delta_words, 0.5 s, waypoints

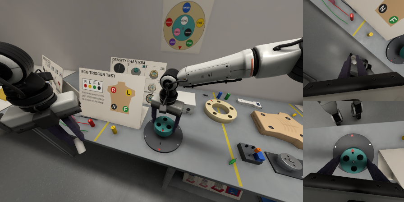R 64 432 309, -1 100 0, -88 -1 47, 99. L -260 326 176, 0 100 0, 85 0 53, 20. Base. Head 0 41. Camera 513, 0 66 75, 100 0 0

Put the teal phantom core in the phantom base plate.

R down 34 tipaway 0 close 13 L right 0 close 12 B500500500 E499500
